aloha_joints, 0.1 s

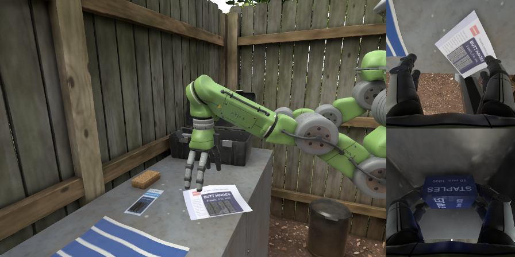R joints -2 55 18 32 155 89 62, 823 -169 45, 50 4 -87, -7 100 0, 78, tips 18 -49 147, 18 46 146, -18 46 146, -18 -48 146. L joints 12 20 93 5 110 160 -173, 560 302 126, 0 0 -100, 0 -100 0, 126, tips 18 74 147, 18 -74 147, -18 -74 147, -18 74 147. Torso joints 628. Camera 292 887 427, 45 -86 -23, -89 -45 -3
[0.216, 0.344, 1.615, 0.086, 1.911, 2.792, -3.017, 1.00, 0.018, 0.074, 0.147, 0.018, -0.074, 0.147, -0.018, -0.074, 0.147, -0.018, 0.074, 0.147, -0.031, 0.964, 0.306, 0.557, 2.708, 1.547, 1.080, 0.62, 0.018, -0.049, 0.147, 0.018, 0.046, 0.146, -0.018, 0.046, 0.146, -0.018, -0.048, 0.146, 0.628]

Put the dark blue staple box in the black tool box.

[0.217, 0.342, 1.616, 0.086, 1.911, 2.792, -3.018, 1.00, 0.018, 0.074, 0.147, 0.018, -0.074, 0.147, -0.018, -0.074, 0.147, -0.018, 0.074, 0.147, -0.031, 0.952, 0.289, 0.562, 2.721, 1.513, 1.092, 0.50, 0.018, -0.021, 0.143, 0.018, 0.002, 0.135, -0.018, 0.002, 0.135, -0.018, 0.000, 0.134, 0.629]
